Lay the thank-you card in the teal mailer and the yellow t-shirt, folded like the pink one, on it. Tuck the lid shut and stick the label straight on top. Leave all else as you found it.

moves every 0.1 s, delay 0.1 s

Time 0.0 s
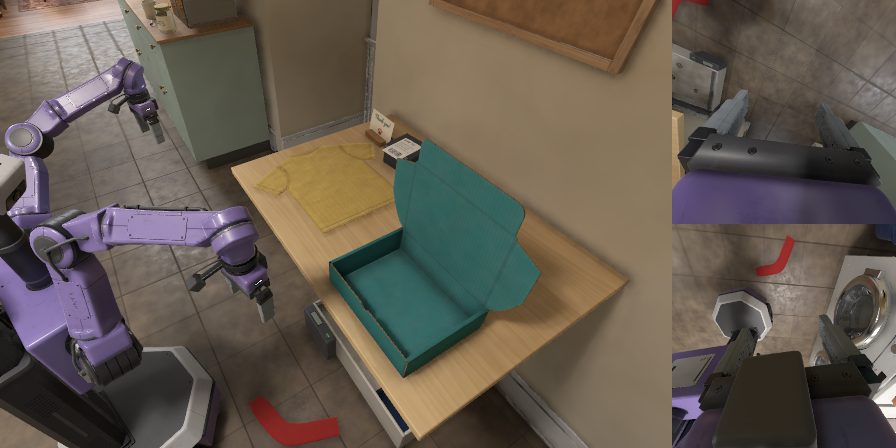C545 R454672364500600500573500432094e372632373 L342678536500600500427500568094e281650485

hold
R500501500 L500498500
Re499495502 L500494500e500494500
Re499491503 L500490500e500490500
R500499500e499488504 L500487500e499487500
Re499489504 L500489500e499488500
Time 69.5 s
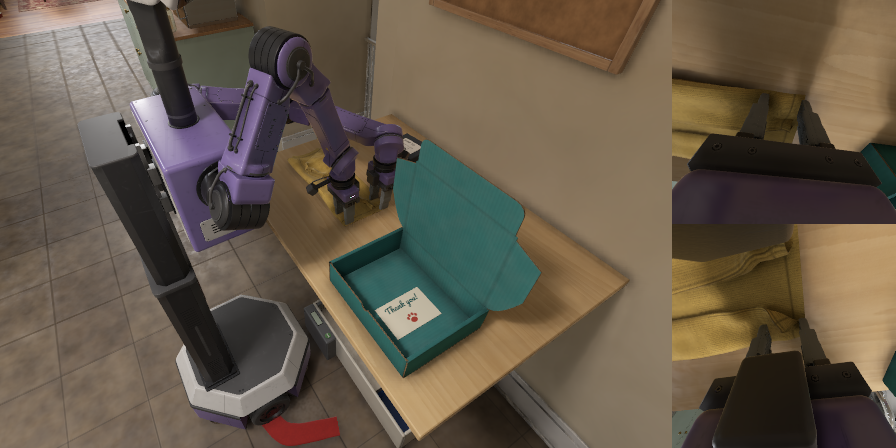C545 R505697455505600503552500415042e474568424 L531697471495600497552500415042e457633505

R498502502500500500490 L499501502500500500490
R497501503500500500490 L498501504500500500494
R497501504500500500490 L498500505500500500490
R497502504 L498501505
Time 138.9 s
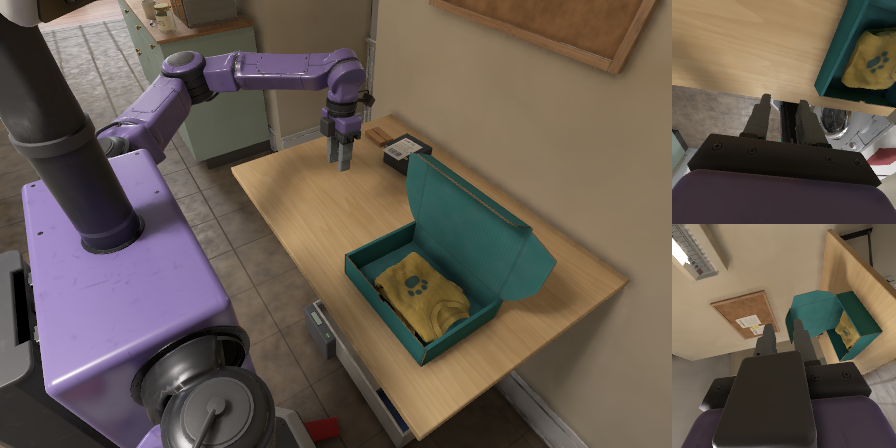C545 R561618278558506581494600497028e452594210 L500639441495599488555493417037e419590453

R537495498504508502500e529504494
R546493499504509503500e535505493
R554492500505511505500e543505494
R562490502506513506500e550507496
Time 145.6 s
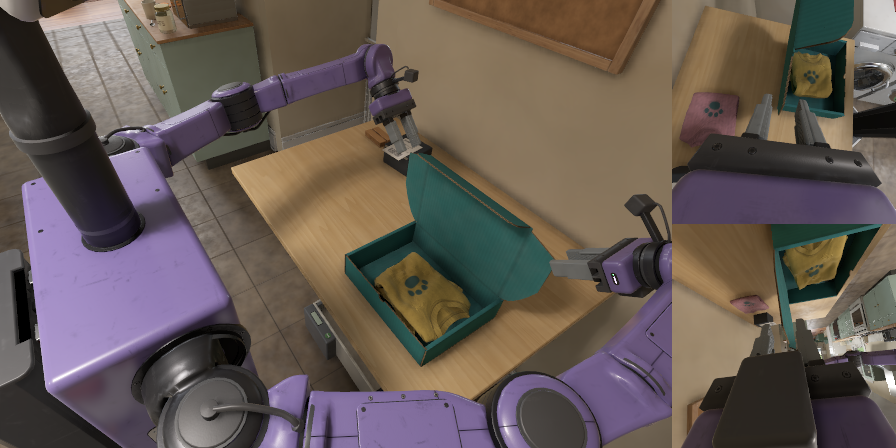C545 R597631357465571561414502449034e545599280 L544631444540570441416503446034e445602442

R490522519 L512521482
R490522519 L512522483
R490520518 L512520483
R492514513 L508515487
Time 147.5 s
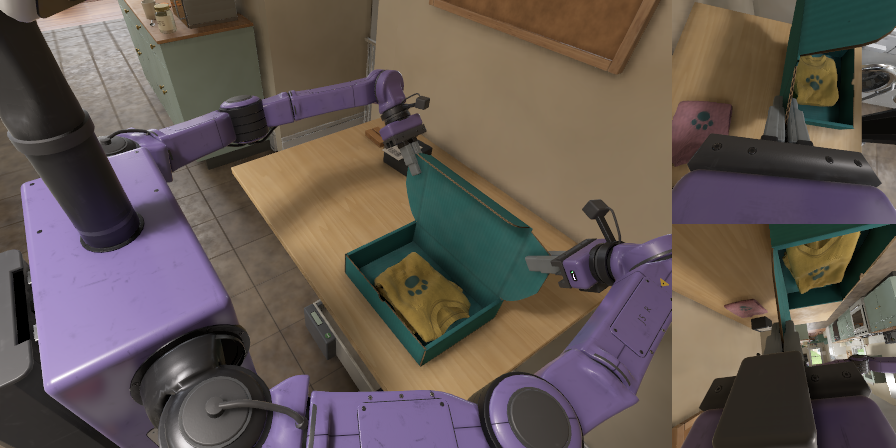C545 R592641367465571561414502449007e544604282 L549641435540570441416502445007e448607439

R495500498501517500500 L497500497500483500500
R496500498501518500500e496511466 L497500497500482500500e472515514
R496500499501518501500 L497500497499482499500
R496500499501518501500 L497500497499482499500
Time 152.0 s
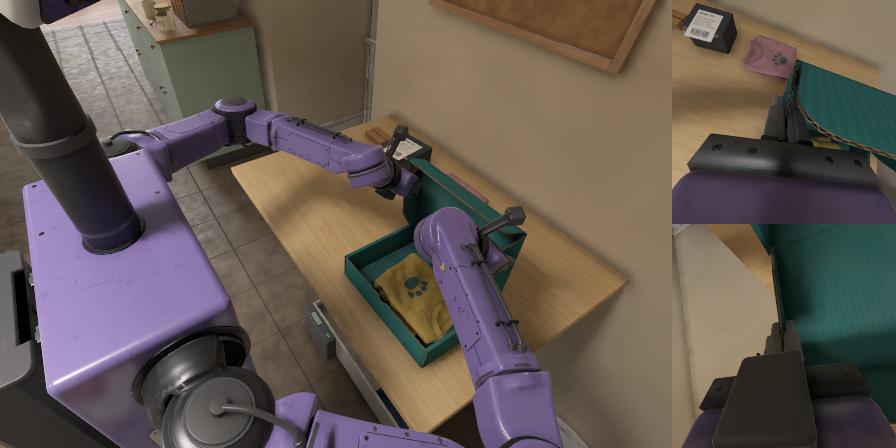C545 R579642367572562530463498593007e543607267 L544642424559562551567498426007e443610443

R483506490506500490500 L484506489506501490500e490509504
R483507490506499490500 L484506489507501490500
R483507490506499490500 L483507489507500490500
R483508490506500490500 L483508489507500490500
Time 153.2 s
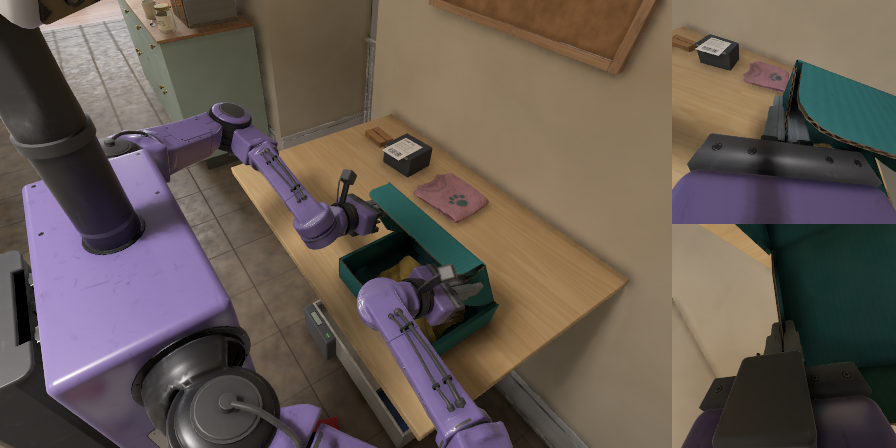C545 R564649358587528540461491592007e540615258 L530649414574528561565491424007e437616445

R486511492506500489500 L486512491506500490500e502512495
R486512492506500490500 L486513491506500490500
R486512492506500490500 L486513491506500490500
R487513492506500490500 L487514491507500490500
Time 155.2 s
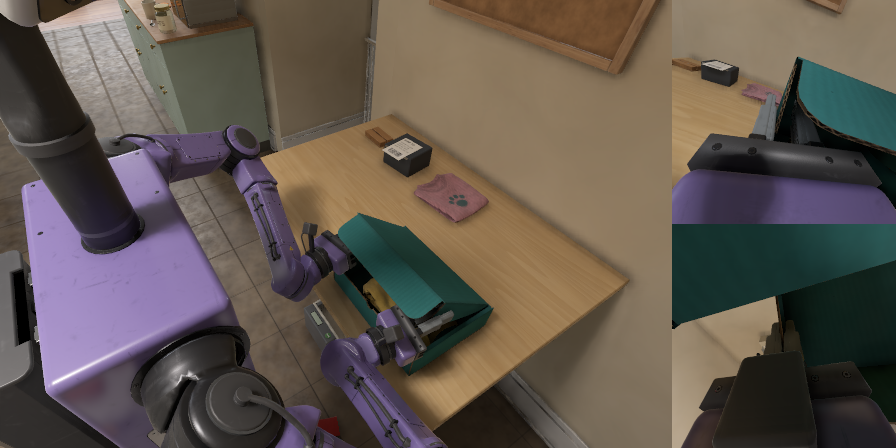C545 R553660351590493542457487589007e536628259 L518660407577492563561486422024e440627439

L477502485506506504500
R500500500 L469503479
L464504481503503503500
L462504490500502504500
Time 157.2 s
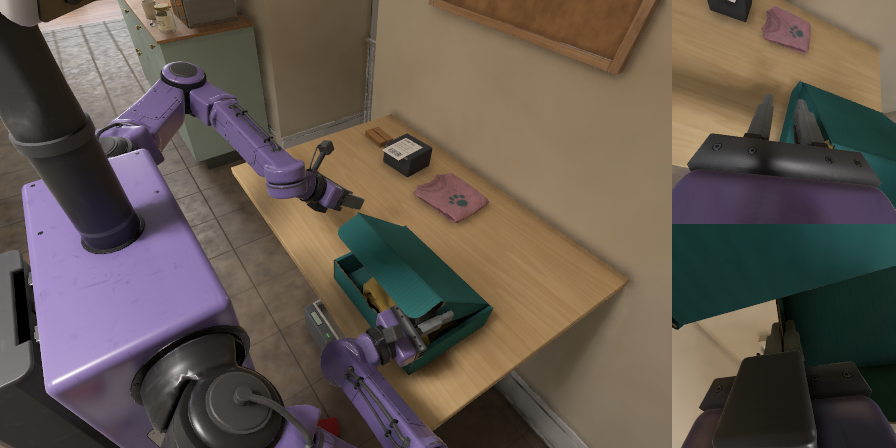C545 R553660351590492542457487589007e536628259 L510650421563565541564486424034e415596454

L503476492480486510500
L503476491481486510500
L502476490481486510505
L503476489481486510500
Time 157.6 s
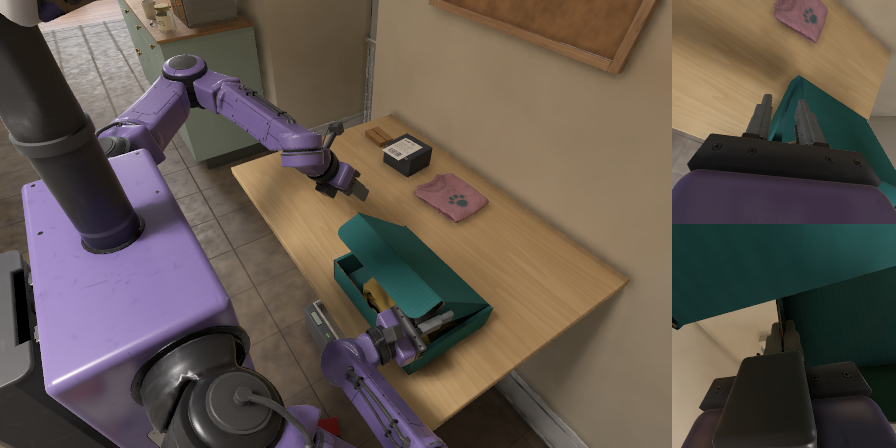C545 R553660351590492542457487589007e536628259 L512643419550580534576479438039e418592453

L503477488481486509500
L505480485482485508500
L506485479484483507503
L509492472487480506500
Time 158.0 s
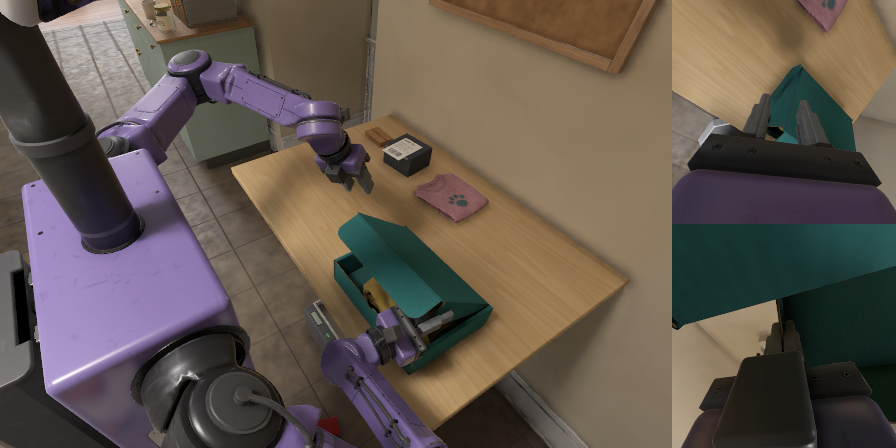C545 R553660351590492542457487589007e536628259 L513636415537590524586476455042e423589451

L511497466489478504500
L513501463490477503500
L513503461490476503503
L513504461490476503500
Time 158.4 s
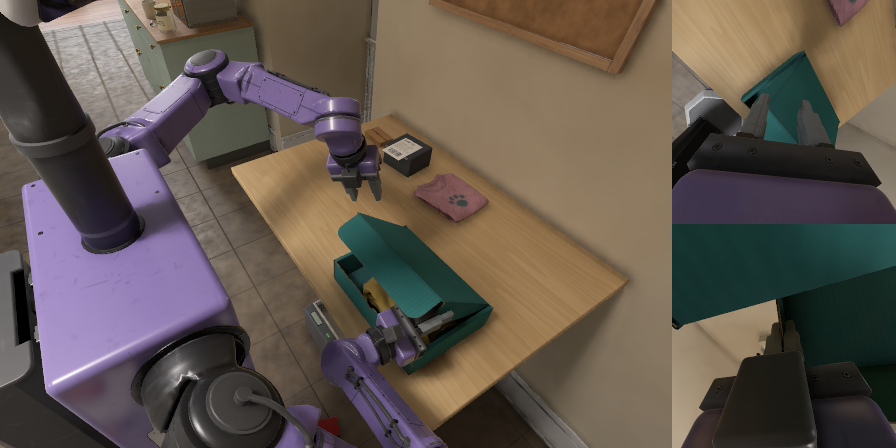C545 R553660351590492542457487589007e536628259 L516635405528594520595476480045e434587447

L513504460491477503500e538507478
L513504460491477503500
L514503460491477503500
L514504460491476503500
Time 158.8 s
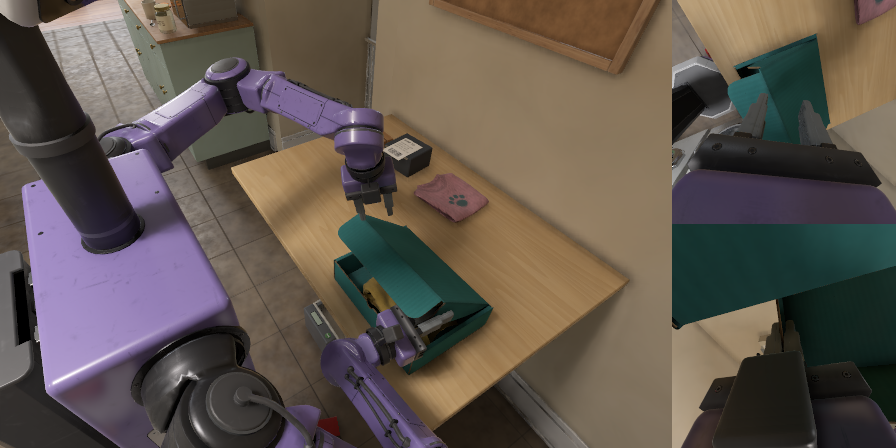C545 R553660351590492542457487589007e536628259 L520636393520597517598479506045e446589441

L514504460491476503504
L513504459490477503500
L513504459490477503500
L513503460490477503500
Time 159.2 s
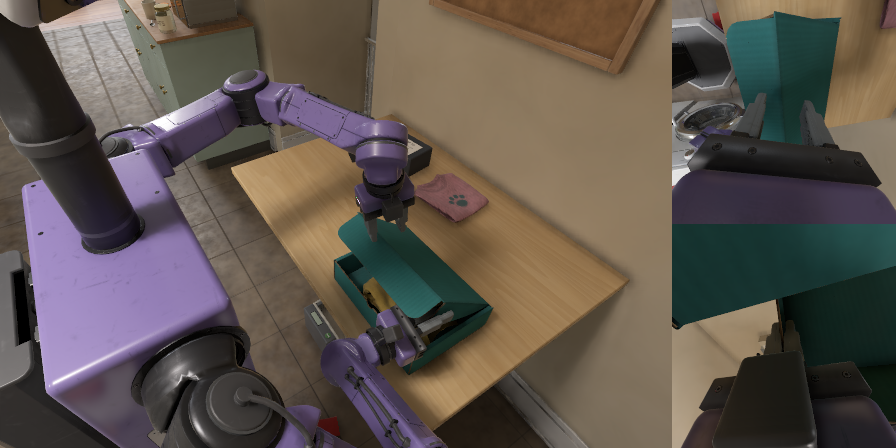C545 R553660351590492542457487589007e536628259 L524637381512599511593485533049e456591433

L512503466492480502500
hold
L504501489
L501500496
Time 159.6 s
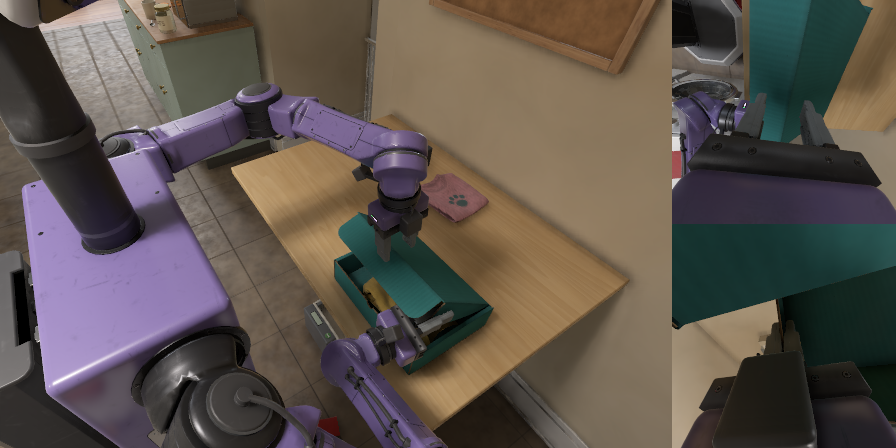C545 R553660351590492542457487589007e536628259 L528638371508600505585490552049e462594425

hold
hold
L500506500
L501511501
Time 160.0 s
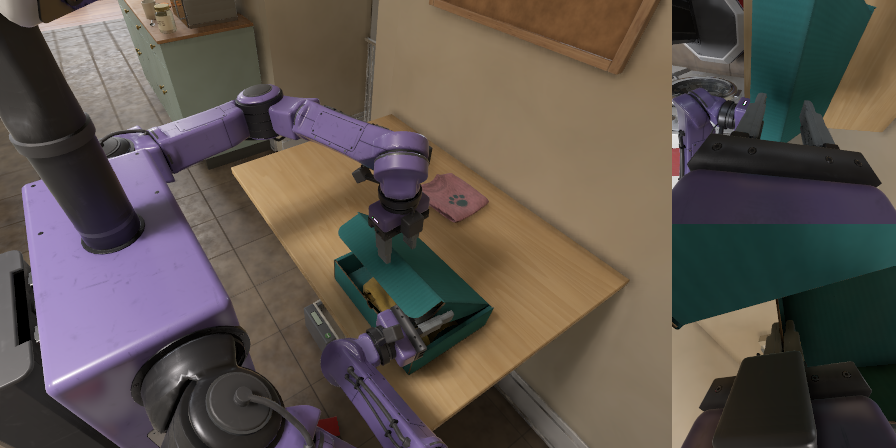C545 R553660351590492542457487590007e536628259 L528638370508600505585490552049e463595425

L501516501
L502518501
L502519501
L502518501
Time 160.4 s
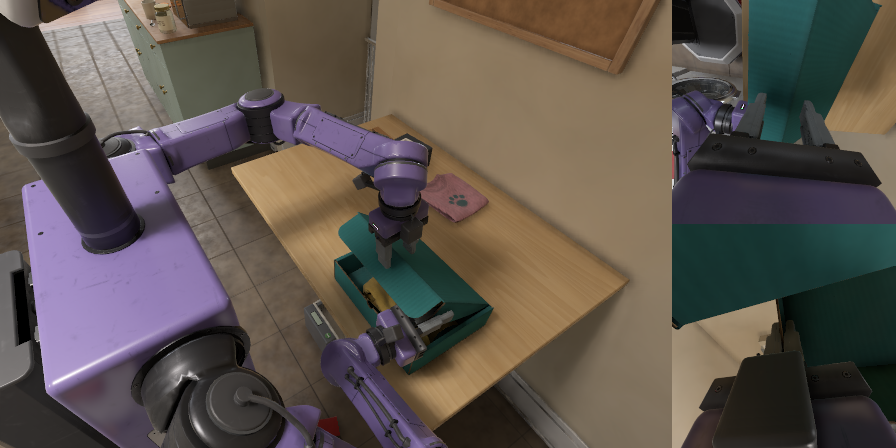C545 R553660351590492542457487590007e536628259 L528643371508600505585490552049e463597425

L501513501
hold
hold
hold
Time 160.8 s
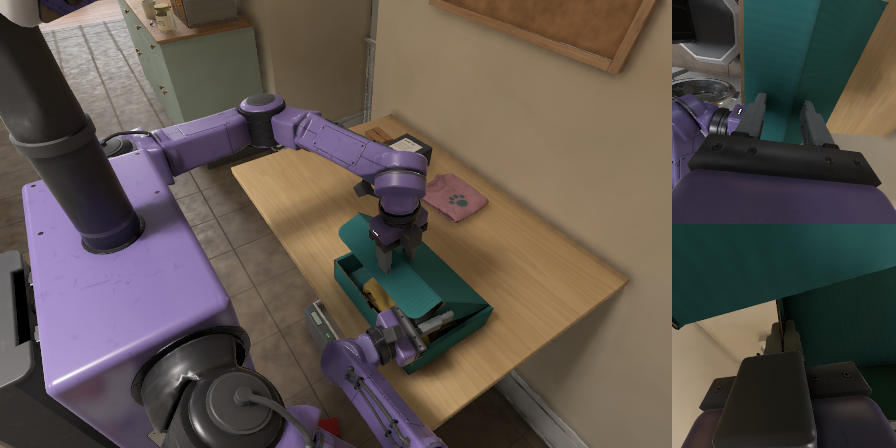C545 R553660351590492542457487590007e536628259 L529646371508600505585490552049e463600425

hold
R500500500500500500517 L500501500
hold
hold
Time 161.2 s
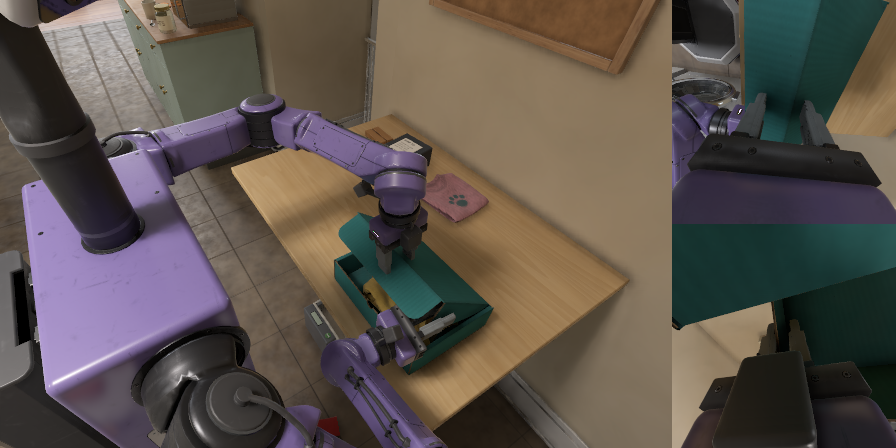C545 R553660351590492542457487590024e536628259 L529647371508600505585490552049e463600425

hold
R499500499
R492500494497497498500
R484501488495494497500
R473502482494494497500
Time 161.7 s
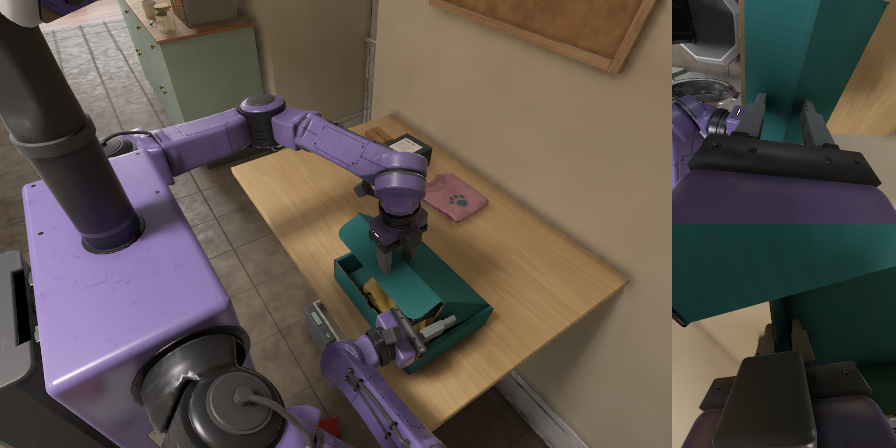C545 R552660350590492543456489589024e536628259 L529647371508600505585490552049e463600425

R467503478
R471504473497498500500
R481504467497498503500
R502502462495497506500
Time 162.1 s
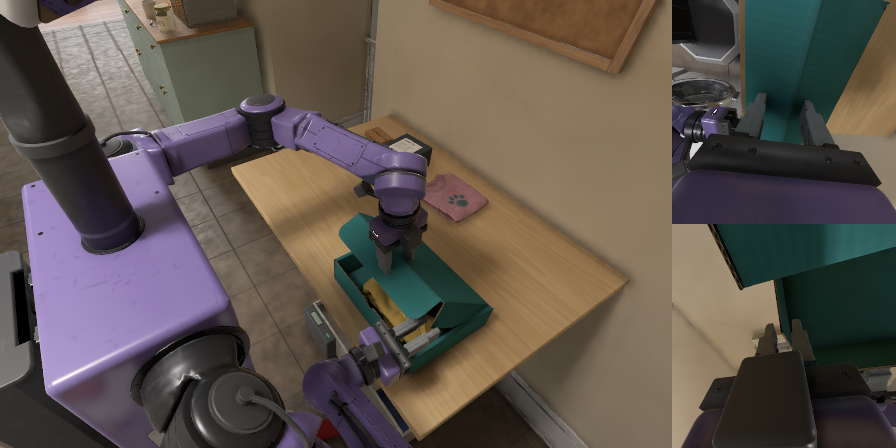C545 R543661343587493548452494587024e534628253 L529647371508600505585490552049e463600425

R520502459492496509500
R534501465490496511500
R540503474489497515503
R541504489488498518500
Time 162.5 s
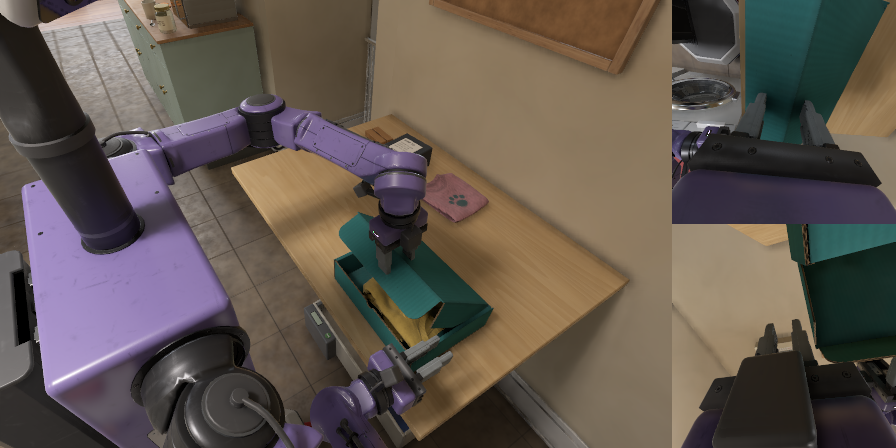C545 R549661332586505552448497586024e529617239 L529647371508600505585490552049e463600425

R541505501488499520500
R540505510487500521500
R540505513487500522500
R539505514487500523500
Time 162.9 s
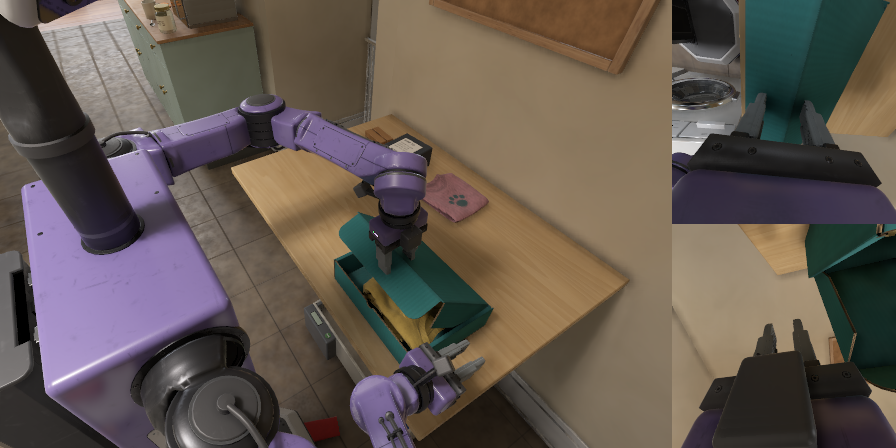C545 R562663331582528550448498586027e525608230 L529647371509600505585490552049e463600425

R539504514487500523503
R537504515487500523500e514492517
R536504517487500523507e518493523
R534506522487500522500
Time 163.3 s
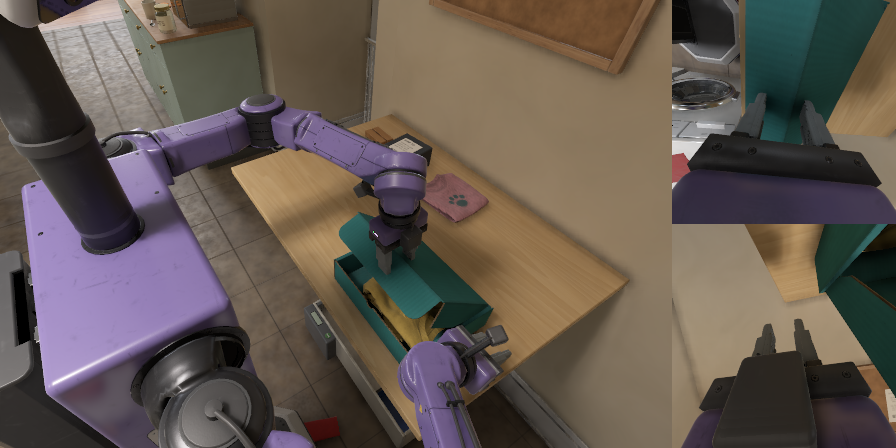C545 R574665335572554544449498586037e528605233 L529647371509600505585490552049e463600425

R533506527487499522508
R531508531486499522500
R530507534486499522507
R529507535486499522500
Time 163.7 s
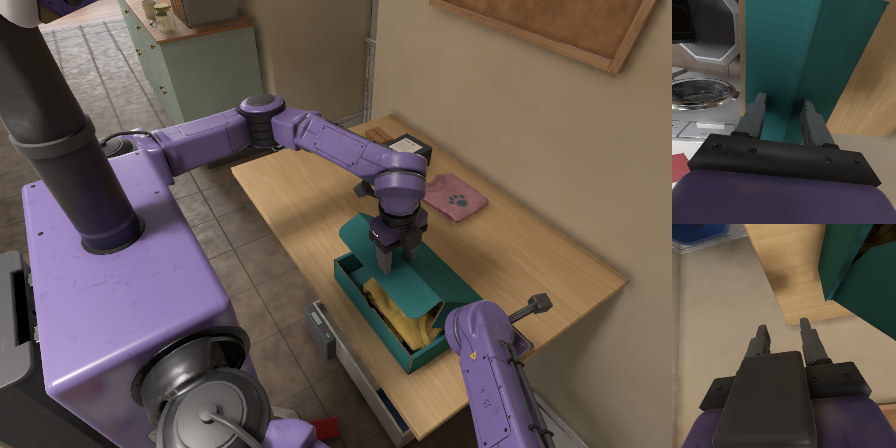C545 R585667343557574535449499586052e535602244 L529647371508600505585490552049e463600425

R528507536486499522507
R526507536486499522500
R522506538487499521511
R508507544489499518500
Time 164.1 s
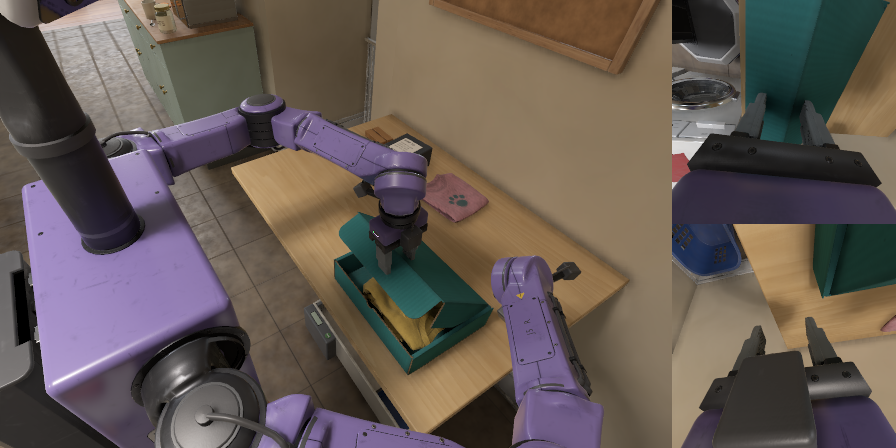C545 R594670354538590522448501586070e543599264 L529647371508600505585490552049e463600425

R493508551492499514510
R479510556494499511500
R471510559495500508510
R466511560495500507500
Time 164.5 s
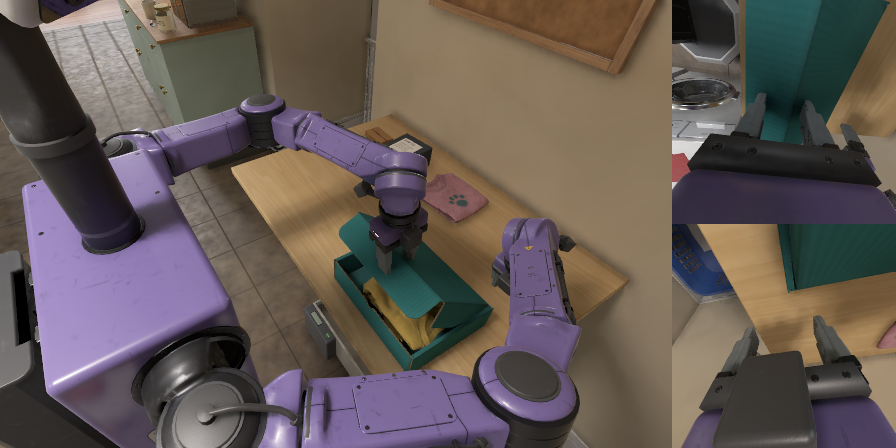C545 R593672369522596514447500585090e544600286 L529647371508600505585490552049e463600425

R465512559495500507504
R466516552495500507500
R469522543496500507500
R475528530496500507500
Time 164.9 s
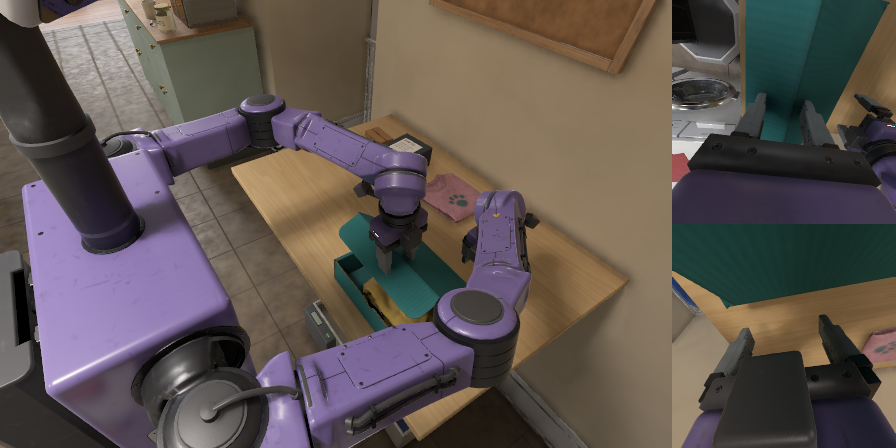C545 R582677387514599508447501585094e539603307 L529647371508600505585490552049e463600425

R480531519496500507500
R488524510
R493514504
hold
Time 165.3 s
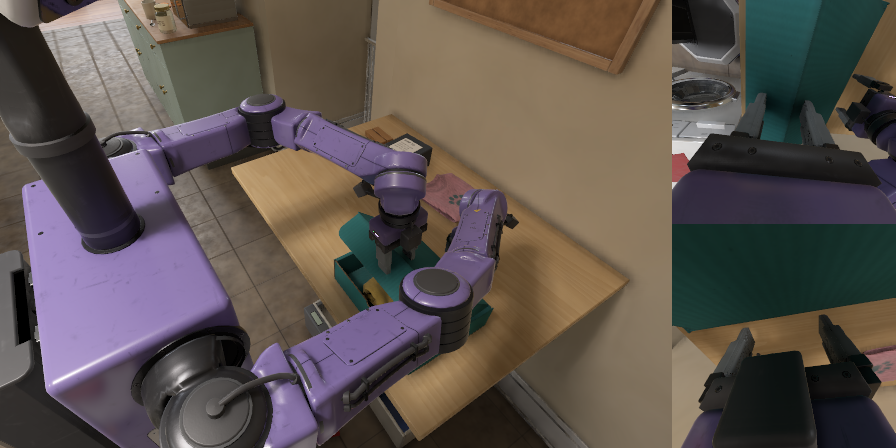C545 R576685393508600504447500585094e531609320 L529647371508600505585490552049e463600425

hold
R500501500
hold
hold
hold
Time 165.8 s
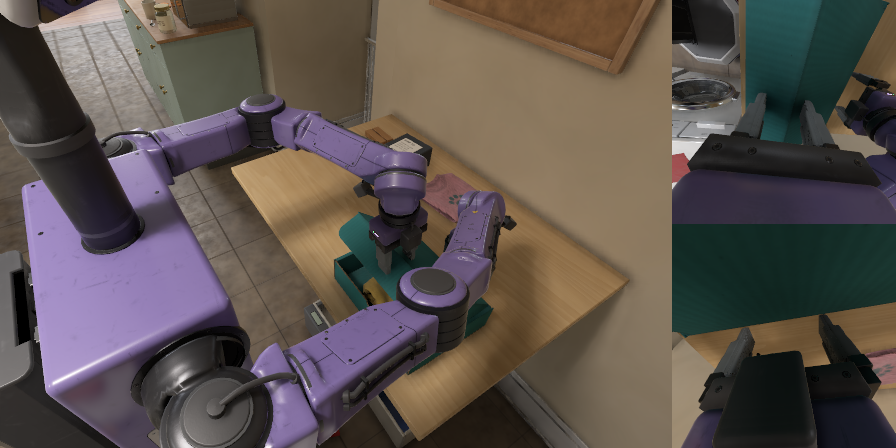C545 R576686393508600504447500585094e531610321 L529647371508600505585490552049e463600425

R497501498
R494501496500500501500
R491502494
R491502494499500502500
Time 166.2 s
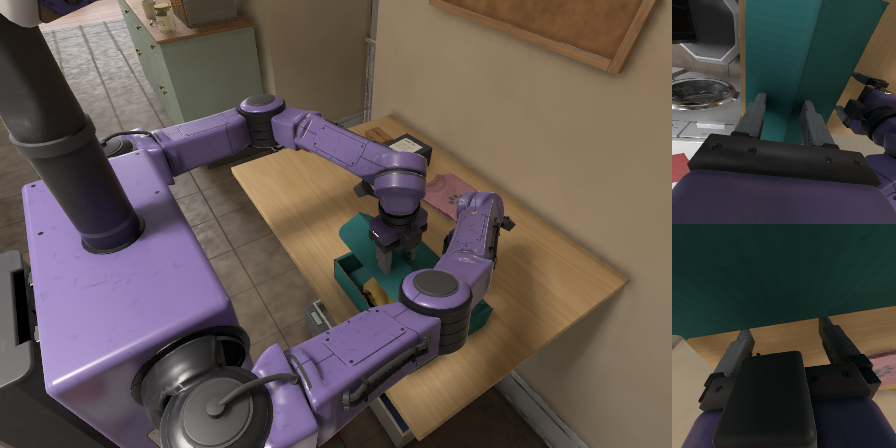C545 R575686393507600504447500585094e531610320 L529647371508600505585490552049e463600425

R493501495
hold
R498500499
R499500500500500500500
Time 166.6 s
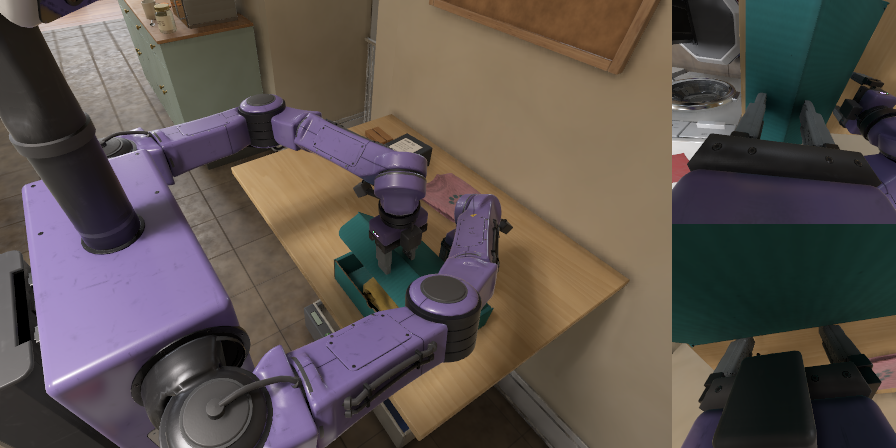C545 R573687391506600503447500585094e533610317 L529647371508600505585490552049e463600425

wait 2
L499504500501500499500
L499508499502500497500
L498512499502500496500
L498514499503500495500
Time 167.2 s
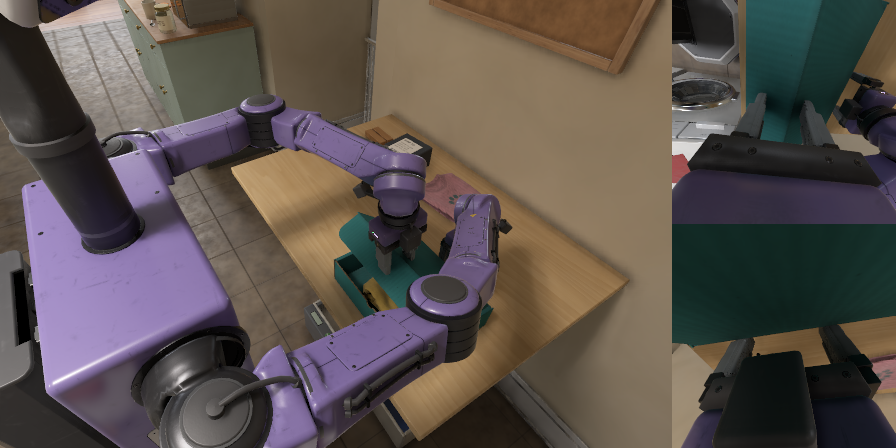C545 R573687391506600503447500585094e533609317 L528647371509599506585489552049e463600425

L498515499503500495500
L498515499503500495500
L499515499503500495500
L500515500503500494500
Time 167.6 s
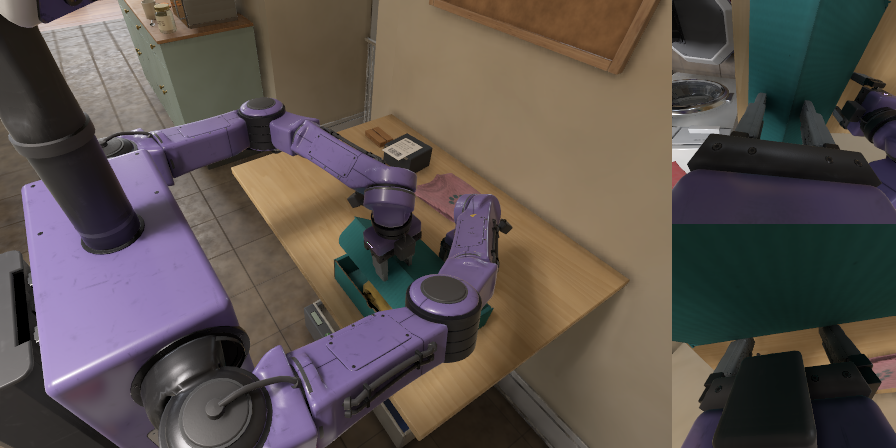C545 R573687391506600503447500585094e533609317 L528652370514599509584483552049e462603426

L501516500504500494500
L500516500504500494500
L501515501504500494500
L501515501504500493500
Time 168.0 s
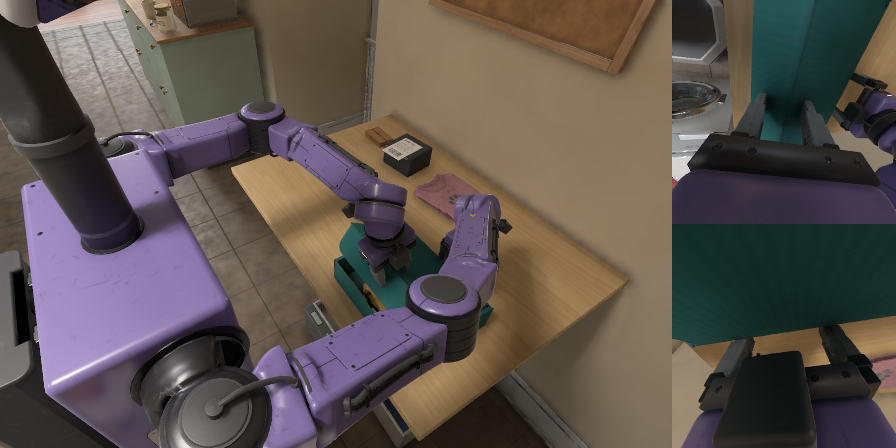C545 R573686391506600503447500585094e533609317 L527656370520597512583477551049e461605427

L501515501504500493500
L501515501504500493500
L501515501505500493500
L500515500505500493500
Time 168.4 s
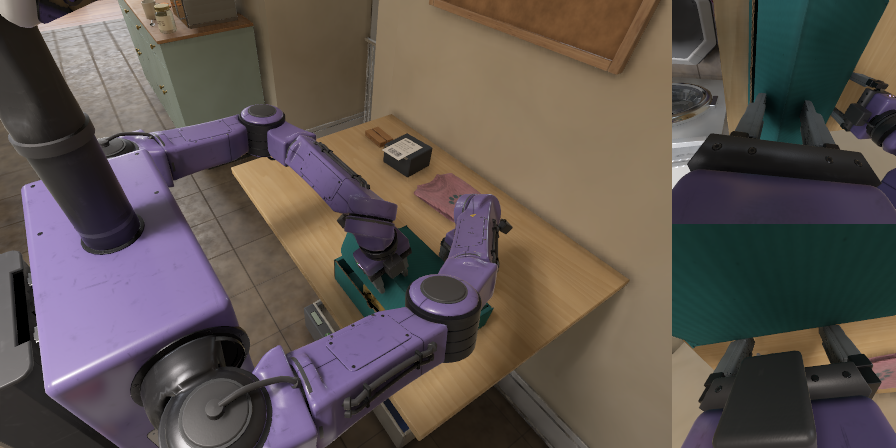C545 R573686391506600503448500585094e533609317 L527660370527595516581469550049e461607427

L500514500505500493500
L499513500504500493500
L500510500503500494500
hold
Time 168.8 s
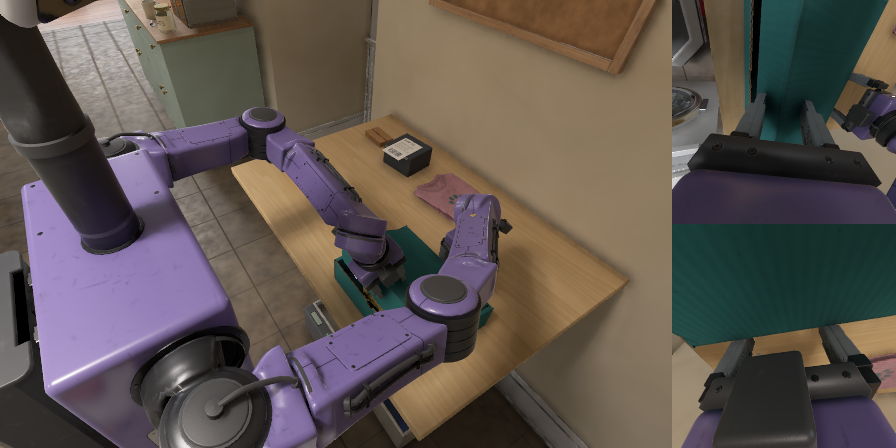C545 R573686391506600504448500585094e533609317 L527664369533592520578461548049e460609427

hold
hold
hold
L502504502502499498500
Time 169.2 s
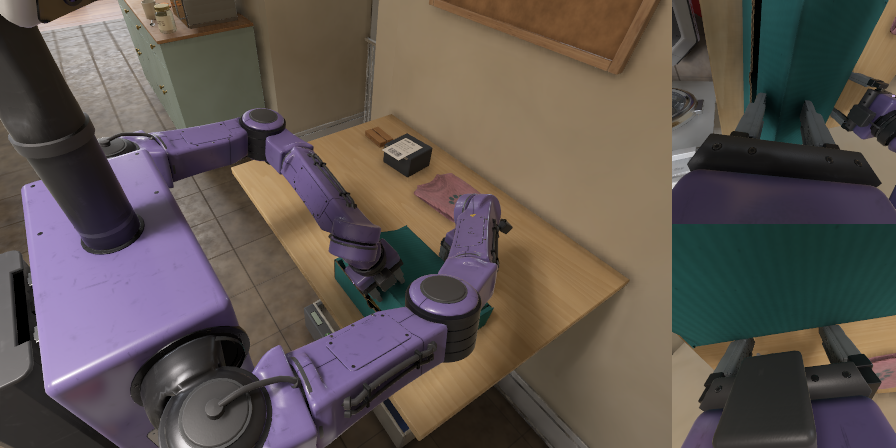C545 R573686391506600504448500585094e533609317 L526666369536591521577458548049e460609427

L502507502503499497500
L502510502503500496500
L502510501503500495500
L501510501503500495500
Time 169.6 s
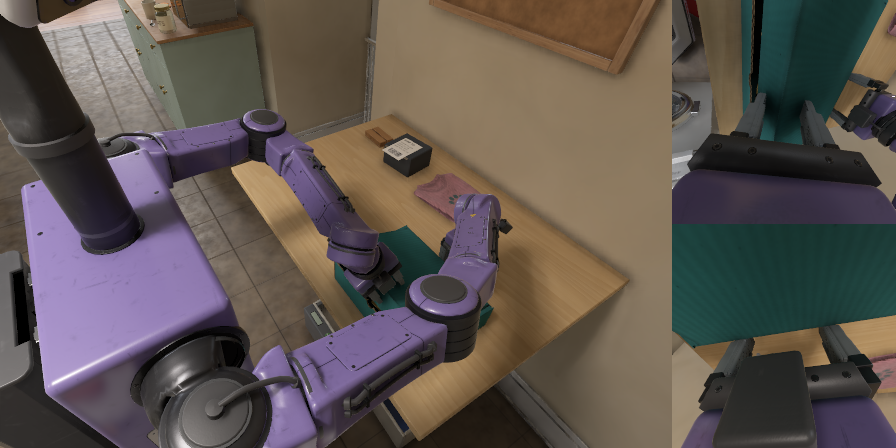C545 R573686391506600504448500585094e533609317 L526668369538590523576456547049e460610427

L501510501504500494500
L500510500504500494500
L500510500504500494500
L500510500504500494500
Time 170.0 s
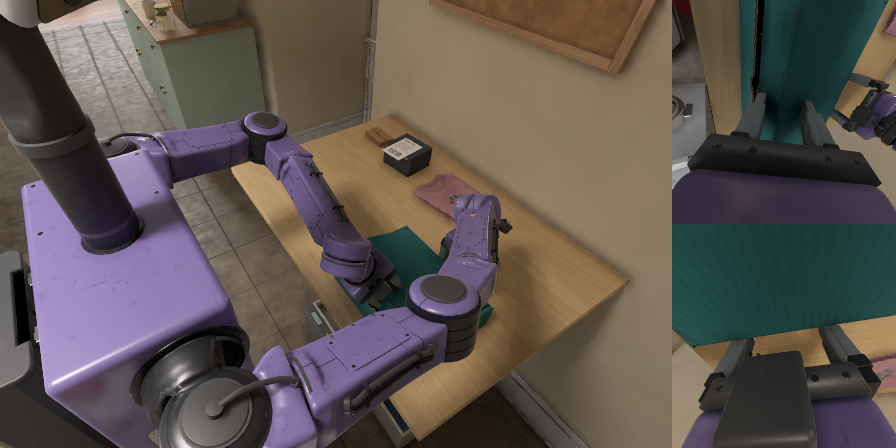C545 R573686391506600504448500585094e533609317 L526671369543587526574450546049e460611427

L499509500504500495500
L500507500503500496500
hold
hold
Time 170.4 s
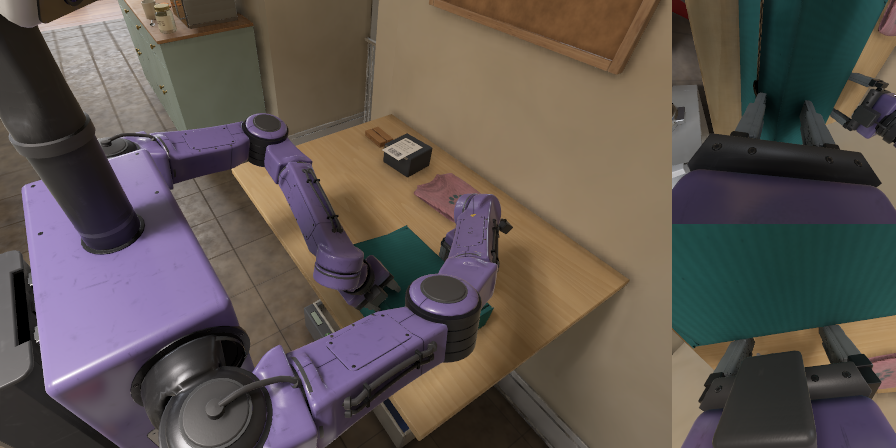C545 R573686392506600504448500585094e533609317 L525673369547584529571445544049e461612426

hold
hold
L501500501497500504500
L501499501494500509500
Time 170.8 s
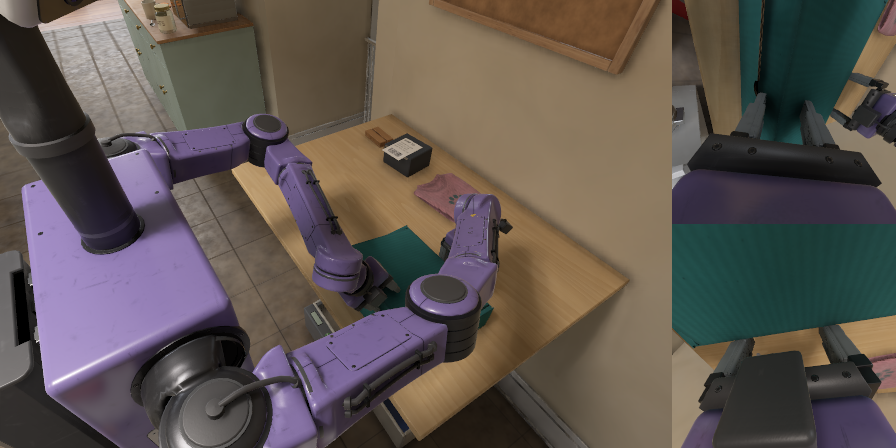C545 R573686392506600504448500585094e533609317 L525673369547583529571445544049e461612426

L501498501492499513500
L500497501491499515500
L500497501490500515500
L500497501490500515500
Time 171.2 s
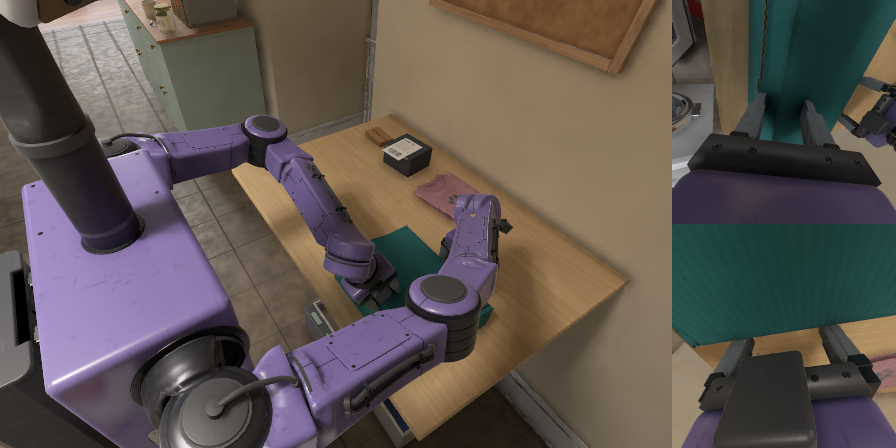C545 R573686392506600504448500585094e533609317 L525673368535591522577458548049e460613426

L500497500490500516500
L499497500490500516500
L499497499490500516500
L500497499490500516497
